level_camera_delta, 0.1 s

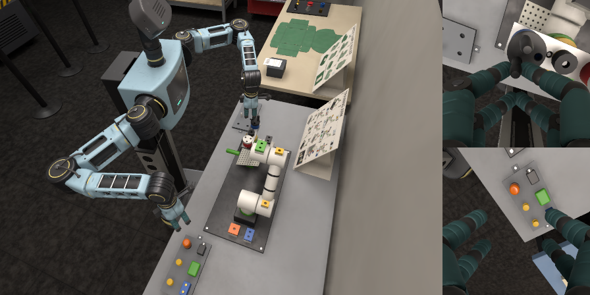R -203 821 325, 0 100 0, 61 0 -79, 58, tips 18 -37 131, 19 37 131, -19 37 131, -19 -37 131. L 87 879 853, -1 100 1, -2 1 -100, 5, tips 19 10 130, 19 -11 131, -19 -5 130, -19 5 129. Base. Camera 1896, -5 80 60, 100 6 0

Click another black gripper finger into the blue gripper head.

R500500500500500500501t500499500i500500500m500501500r500499500 L501507500500500500495t500478488i500536475m500530477r500470477
